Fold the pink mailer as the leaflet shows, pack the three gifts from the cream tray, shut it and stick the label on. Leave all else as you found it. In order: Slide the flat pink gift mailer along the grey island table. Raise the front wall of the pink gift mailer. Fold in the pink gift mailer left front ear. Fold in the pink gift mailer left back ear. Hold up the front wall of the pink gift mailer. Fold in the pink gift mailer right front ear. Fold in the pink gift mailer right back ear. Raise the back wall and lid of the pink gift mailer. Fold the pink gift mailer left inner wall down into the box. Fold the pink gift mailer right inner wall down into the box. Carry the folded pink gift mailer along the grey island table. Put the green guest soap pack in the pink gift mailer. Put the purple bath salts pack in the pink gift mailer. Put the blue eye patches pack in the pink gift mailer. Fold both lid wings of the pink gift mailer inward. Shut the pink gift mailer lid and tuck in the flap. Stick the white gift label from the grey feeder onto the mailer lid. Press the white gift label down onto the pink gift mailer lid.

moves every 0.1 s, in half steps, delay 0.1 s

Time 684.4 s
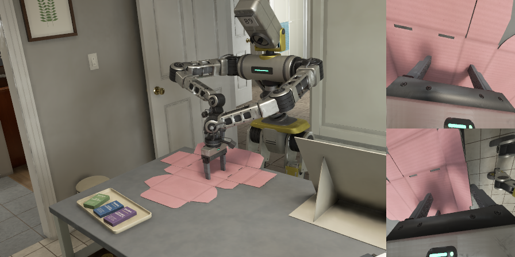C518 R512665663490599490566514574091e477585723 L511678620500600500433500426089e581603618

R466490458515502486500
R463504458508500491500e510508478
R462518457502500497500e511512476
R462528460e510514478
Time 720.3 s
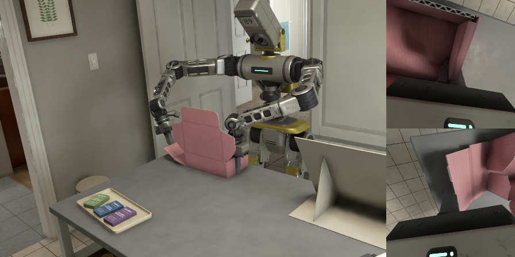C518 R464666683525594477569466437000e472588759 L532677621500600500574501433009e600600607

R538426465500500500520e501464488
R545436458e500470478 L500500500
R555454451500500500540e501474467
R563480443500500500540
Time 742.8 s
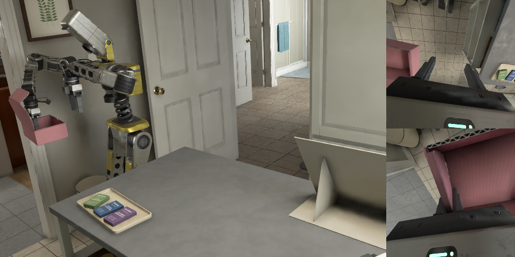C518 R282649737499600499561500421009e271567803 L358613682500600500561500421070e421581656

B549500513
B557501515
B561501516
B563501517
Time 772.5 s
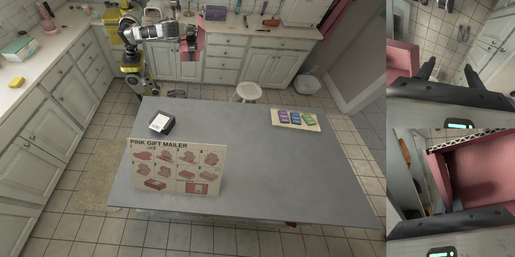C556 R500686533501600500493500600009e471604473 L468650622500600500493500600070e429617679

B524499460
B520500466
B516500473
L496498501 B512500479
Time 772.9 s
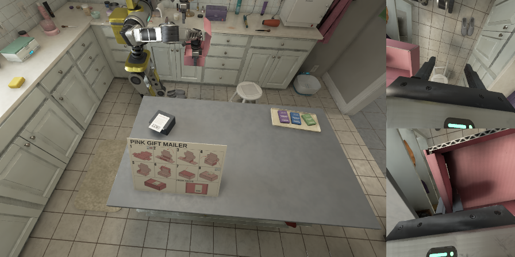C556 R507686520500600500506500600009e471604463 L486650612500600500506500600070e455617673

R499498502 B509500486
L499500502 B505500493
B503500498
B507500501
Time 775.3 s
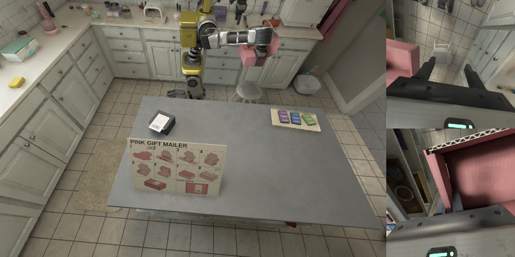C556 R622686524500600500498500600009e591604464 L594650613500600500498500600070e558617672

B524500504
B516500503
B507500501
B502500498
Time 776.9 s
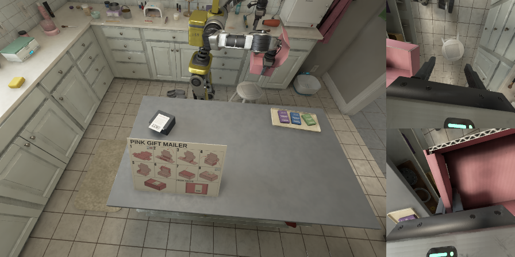C556 R626686495501600500525500597009e580604446 L623650589500600500525500597070e605617655

B506499428
B506499425
B507500422
L500500500 B507500419
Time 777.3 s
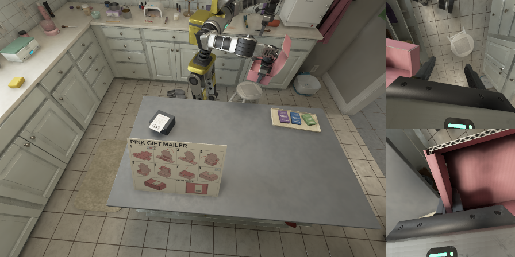C556 R614686473501600500545500589009e558604436 L632650566500600500545500589070e628617634

B507500417
B507499416
B508499416
B508499416
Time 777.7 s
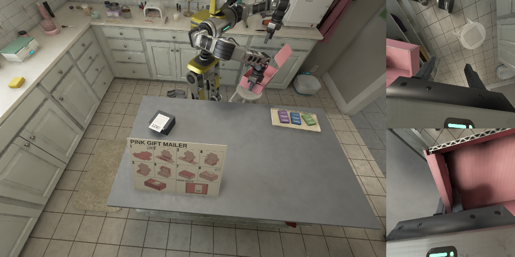C556 R595686453500600500566500575009e532604431 L636650539500600500566500575070e649617606

B507500416
B507500416
B507500417
B507499419
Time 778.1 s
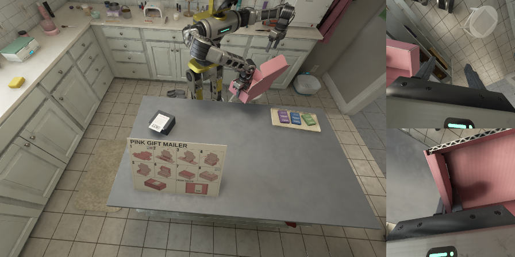C556 R571686438500600499583500556009e505604432 L632650510500600500583500556070e662617572

B507499422
B507499425
B506500428
B506500432
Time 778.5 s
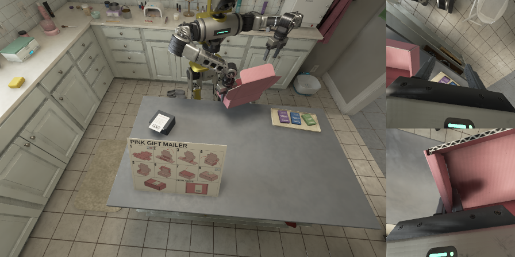C556 R546686430500600499594500534009e480604440 L622650485500600500594500534070e666617538

B506500436
B505500440
B504500444
B504499450
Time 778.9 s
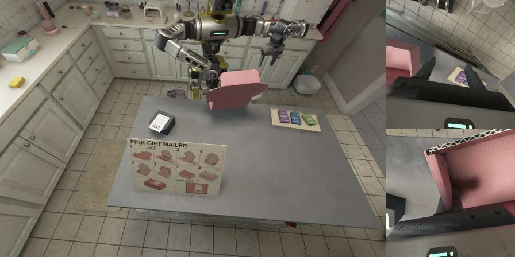C556 R525686427500600499599500515009e462604451 L610650467500600500599500515070e664617510

B504499456
R502500499 B504500461
B503500467
L502500501 B502500474
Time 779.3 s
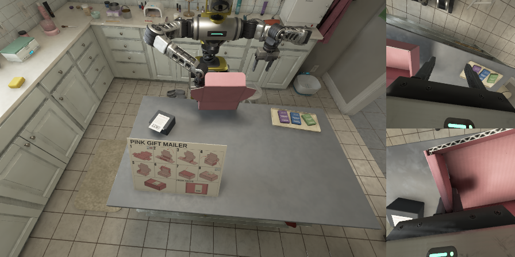C556 R509686428500600499600500501009e450604460 L599650456500600500600500501070e658617491

B502500480
B501500486
R502498499 B501500492
R502498499
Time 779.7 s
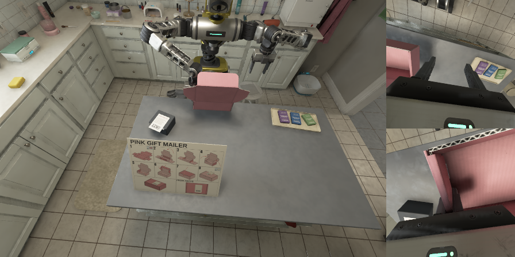C556 R502686430500600499600500495009e445604465 L594650451500600500600500495070e655617483

hold
hold
L501500502
hold
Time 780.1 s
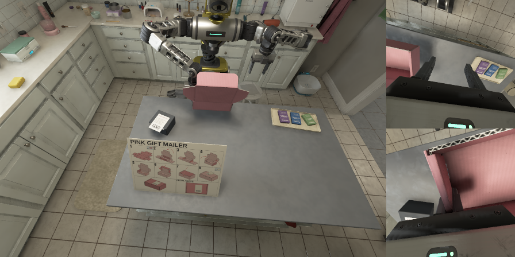C556 R502686430500600499600500494009e445604465 L594650451500600500600500495070e655617482

hold
hold
R509532481500502500500
R518566461499504498500
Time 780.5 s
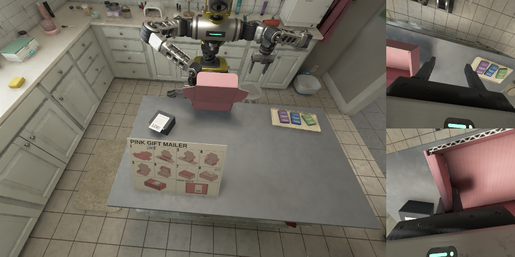C556 R502686429500600499600500494009e445604465 L594650451500600500600500494070e655617482

R522580454499504498500
R519578457
R512572471498502501500e537544479
R508566485e529536485
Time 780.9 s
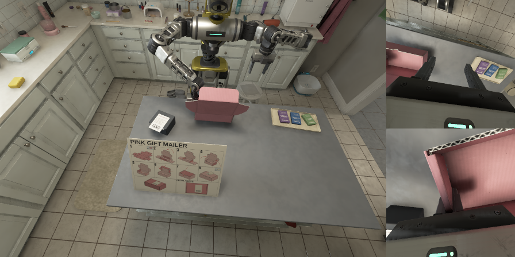C556 R506703420500600500600500492009e453615459 L594650451500600500600500495070e655617482

R504552493
R499536498499500498500
R500518500
hold
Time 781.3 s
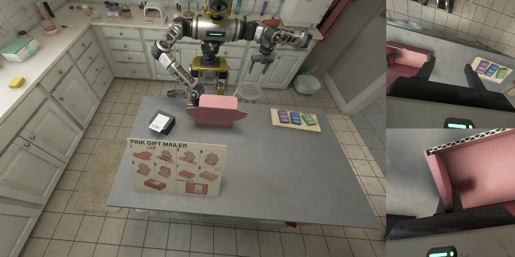C556 R507713419500600498600499491009e457621457 L594650451500600500600500494070e655617482

hold
hold
R500500500500500500500
hold
hold
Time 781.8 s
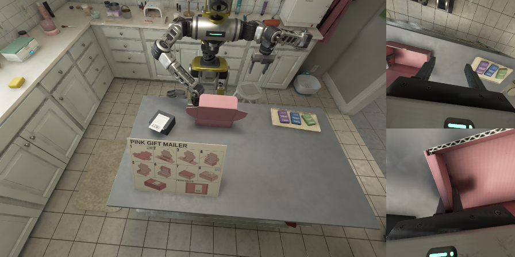C556 R507713419500600498600500491009e457621457 L594650451500600500600500494070e655617482

R500500500
hold
R500500500500500500521 L513504494
L553520480494496500500
R501490502502500499500 L590534467490494501500
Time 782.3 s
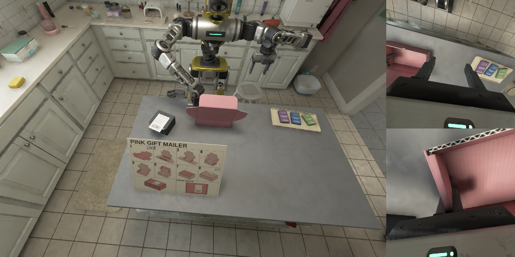C556 R507713418500600498600500491023e457621457 L596651450500600500600500495070e655618483

R500454508504500501500 L606540463489494499500
R500422513 L605538461489494499500
R498408513e479444514 L603538459489492499500
R495406510499490498514e475442520 L605538459489492499500
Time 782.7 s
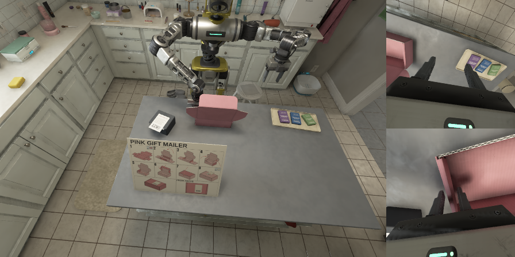C556 R507701420500600500600500491030e455616458 L619659442500600492600500500070e663622498

R487412504496462493500 L605538461489494499500
R477418500492434488500 L605538461489494499500
R468422497490418486500 L603538459487492498500
R467424495487414485500e441488540 L605538459487492498500
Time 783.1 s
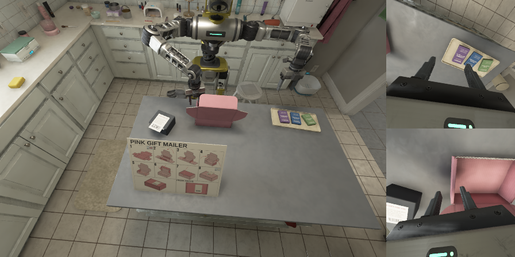C556 R503682421507600496597494526044e446607464 L642667433501599485600499505070e665623508

R468424497487412485500e447492541 L605538459489494499500
R469426494487412485504e456502534 L605538459489494499500
R468434484487416485500e469506524 L605540459487492500500
R471448467489426484500 L604538457487492500500
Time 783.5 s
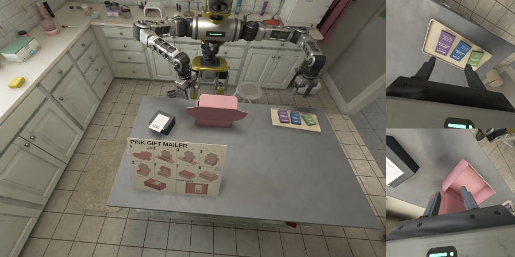C556 R496665420522597496560490579048e434606472 L665676425503597477599499510070e665624510

R479470442494442481500 L604538457489494499500
R485490421498456480500 L598540459489494499500
R488498416499464482500 L583540463489494499500
R488498424497468484500 L570540469491494498500
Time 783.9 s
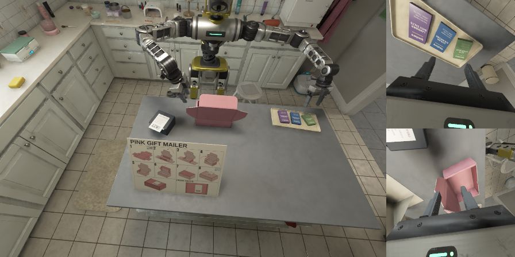C556 R492660406536593504522488597048e436610469 L687684417504595470599500515070e664626504

R491498448497480490500 L548550480493496498500
R498500478499492496500 L522566489e491514476
L505556494
L501526496
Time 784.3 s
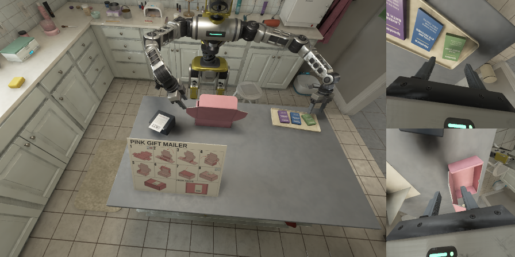C556 R491659398542590508508487599048e447614462 L696696414506594467599500517070e662630496

L499508498
hold
hold
L501530498
L503560495500502500500
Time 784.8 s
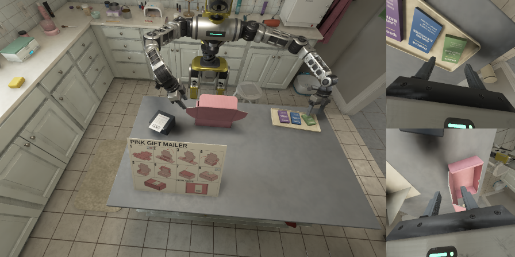C556 R491659398542591508509487599048e447614462 L695698413506594466598500517070e661630495

L501566496
L501554498500500500493
L500530500
L500510500500500500493
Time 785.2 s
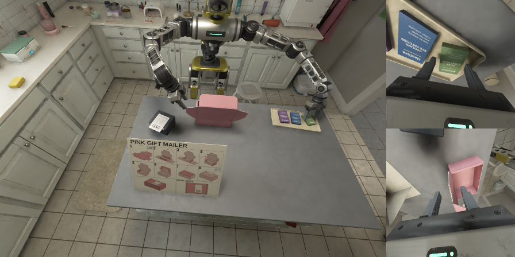C556 R491659397541591508509488599048e447614462 L696711413506594467599500517063e659636490

hold
L500500500500500500493
hold
L500494500
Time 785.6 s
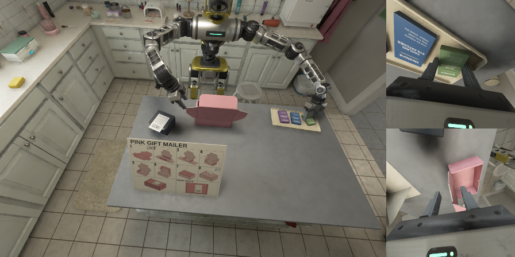C556 R491659397542591508509488599048e447614462 L696712413506594467599500517055e658637490

L498464501
L490434501500500500493
L459436502500504500500
L425456501500506500500
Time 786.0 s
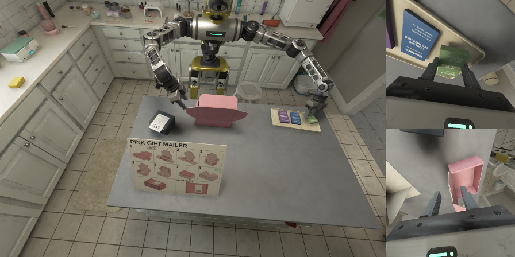C556 R491659397541591508509487599048e447614462 L695705413506594467599500517054e660633493

L401474502500506500500
L388482504501506502500
L384484503501508502500
L384482503500508500500
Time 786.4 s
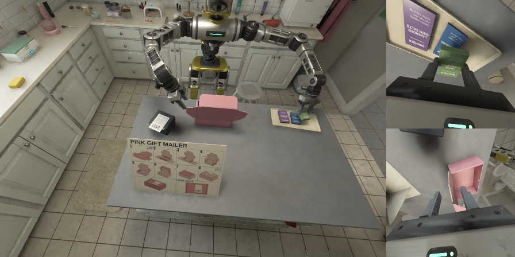C556 R491659398542591508509487599048e447614462 L675698413505594466599500512054e663629501

L384482503500508500500
L386484502501508502500e500496492
L386484502501508502500e497492482
L386484502501508502500e493498475
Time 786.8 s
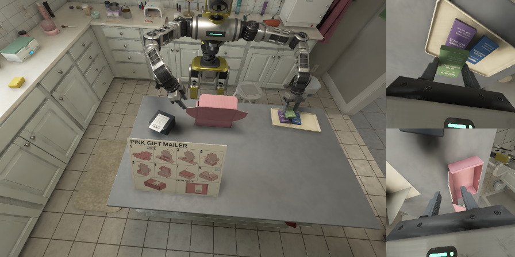C556 R491659398541591508509487599048e447614462 L650694414503594466600499506054e664628502

L385484505501508502500
L385484505500508500500
L386482502500508500500
L386482502500508500500
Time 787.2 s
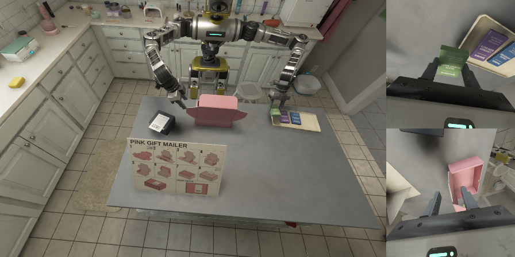C556 R491659397541591508509488599048e447614462 L625690414500594466600500501054e661628495

L387484504500508500500
L387484504500508500500
L386482502501508502500e457500433
L386484502501506502500e451496431
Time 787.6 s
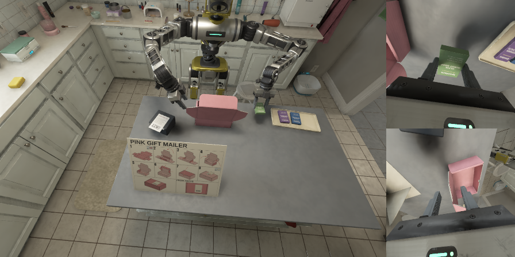C556 R491659397541591508509488599048e447614462 L600687415499594466600500495054e655630482

L387490506500504500500
L386496509500504500500
L386500509
L386502509
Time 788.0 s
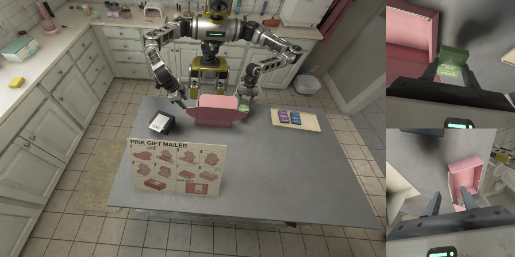C556 R491659397541591508509488599048e447614462 L575684416497594466600500491054e642631466

L386502509e408502442
L386502509
L386502509
L386506511
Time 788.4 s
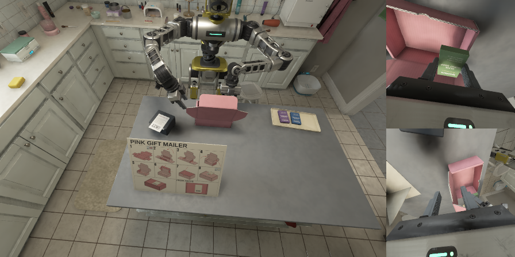C556 R491659397541591508509488599048e447614462 L550685418497594466600500491054e622632454

L394510508
L410520506e414510486
L445550497e444520495
L478578490e474536503
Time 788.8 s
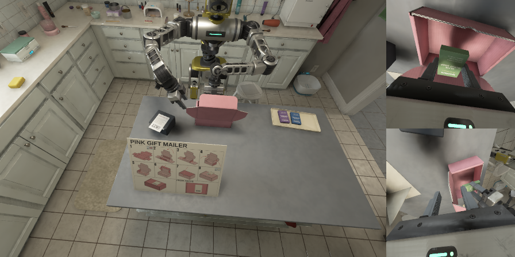C556 R491659397541591508509488599048e447614462 L528688419497594466600500491054e601634448

L496592487e488544508
R500500500 L500588487
L500570494
L501548498
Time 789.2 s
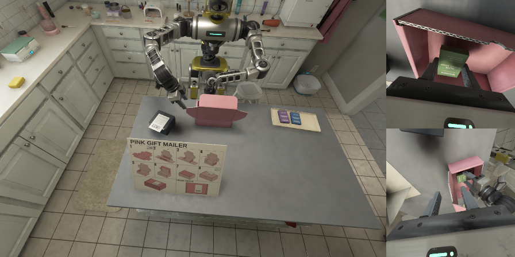C556 R491659397541591508509488599048e447614462 L525706417497594466600500491054e596643449

L502524499
hold
hold
L500500500500500500512
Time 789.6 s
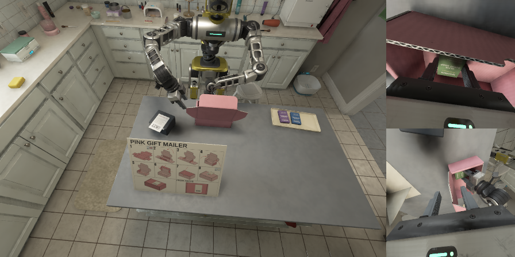C556 R491659397541591508509488599048e447614462 L525712417497594466600500491054e596646450

hold
hold
hold
L500492500
L502456506
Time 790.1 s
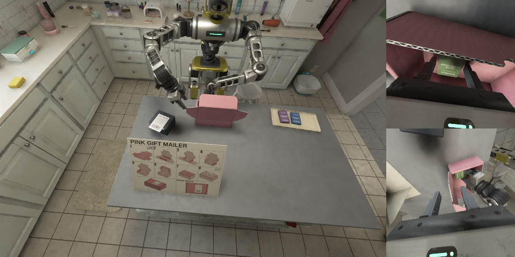C556 R491659398542591508509488599048e447614462 L525712417497594466600500491066e596646450

L501416510
L501398512e509446487
L508402512499500498506e509444489
L534426509501500498500
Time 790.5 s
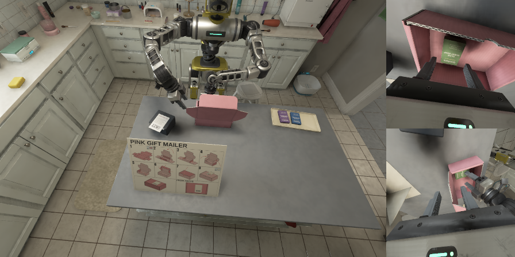C556 R491659398542591508509488599048e447614462 L525697418496594466600501491066e598639448

L564456506
L592482502504500501500
L606496500504500501500
L613502500504500499500e604492536
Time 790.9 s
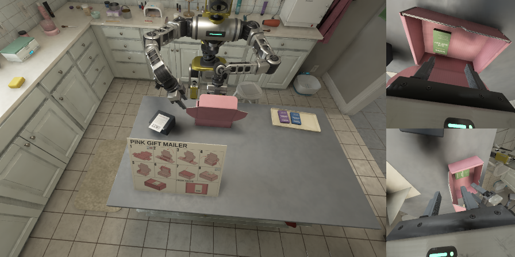C556 R491659397542591508509488599048e447614462 L537686420497594467600500491072e610633450

L615502500504500499500e596488543
L615502500504500499500
L613502500504500499500
L613502500504500499500
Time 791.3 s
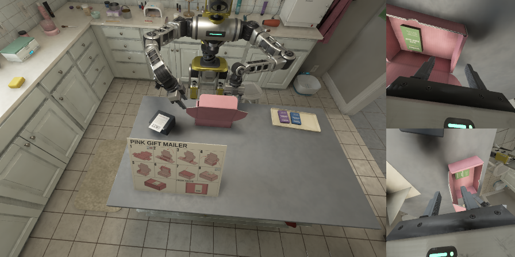C556 R491659397542591508509488599048e447614462 L562686420497595469600500490072e633632459

L613502500504500499500
L612502498504500499500
L613502500504500499500
L615502500504500499500
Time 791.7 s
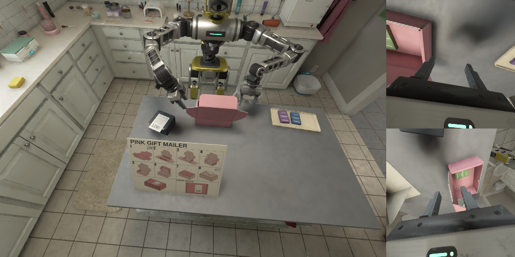C556 R491659398542591508509487599048e447614462 L587687420497596472600500490072e649631474

L615502500504500499500e543482567
L612502498504500499500
L612500498504500499500
L613500500504500499500
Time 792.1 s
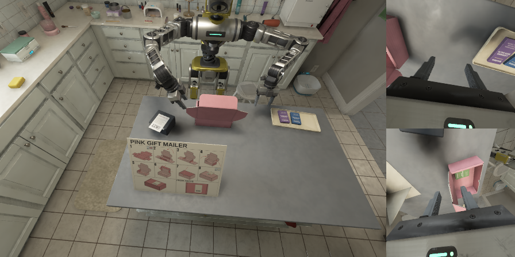C556 R491659398542591508509488599048e447614462 L612687420497597474599500490072e659628489

L613502500504500499500
L613502500504500499500
L612502498504500499500
L602510499
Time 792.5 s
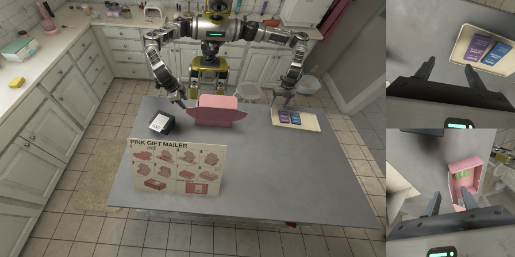C556 R491659398542591508509488599048e447614462 L636687420498597477599500490072e663627500

L585522500502502499500
L552544499
L521560500
L504546501
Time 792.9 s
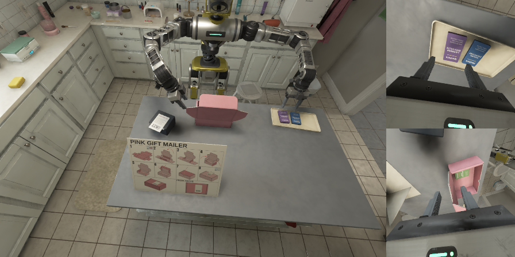C556 R491659398542591508509488599048e447614462 L654692420497598479599500489072e664627502

L502520499
hold
hold
hold
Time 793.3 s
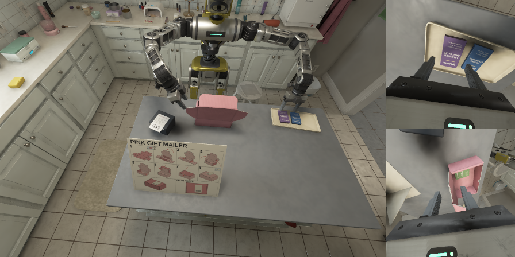C556 R491659398542591508509488599048e447614462 L655699420498598479599500489072e664628502

L500530500
L502560499500502500500
L502566499
L500554500500500500493
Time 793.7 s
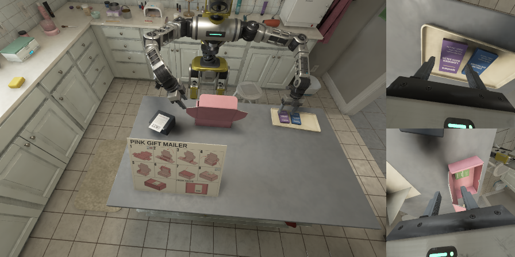C556 R491659397541591508509488599048e447614462 L655707420498598479599500488072e663630500

L498530501e497502488
L500510500500500500493
hold
L500500500500500500493
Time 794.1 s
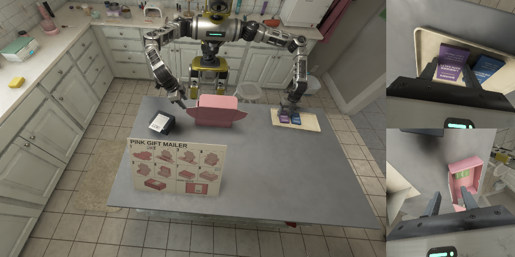C556 R491659398541591508509488599048e447614462 L655712420498598479599500488059e662631498

L500500500
L498494501
L498462501
L491432498500500500493
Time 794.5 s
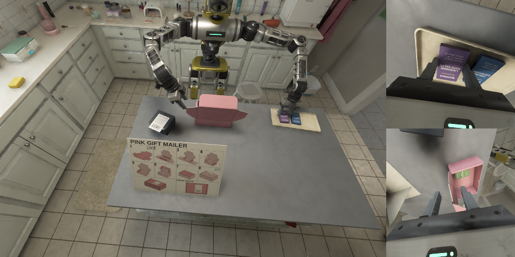C556 R491659397541591508509487599048e447614462 L655711420497598480599500488057e662631498

L460432499
L422452498
L399466496500498500500
L391472497
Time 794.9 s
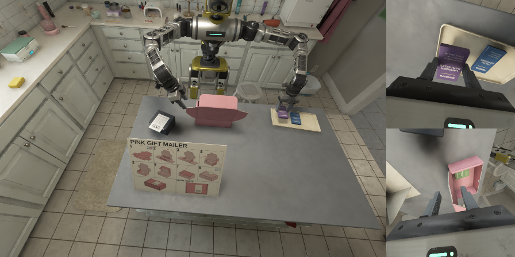C556 R491659398541591508509487599048e447614462 L644699420498598479599500488057e663628500

L387474498
L387474498e479500450
L386474496500498500500e475498445
L386474496e470502440
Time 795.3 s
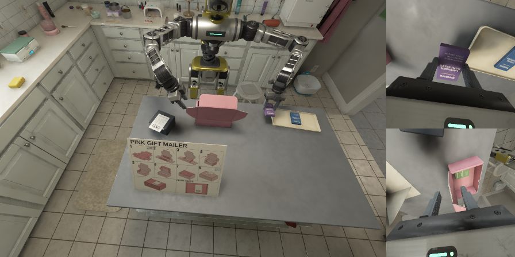C556 R491659397541591508509487599048e447614462 L619693419498598479599500489057e660629492

L387474498e462500434
L387474498501498502500
L387476498
L387478498
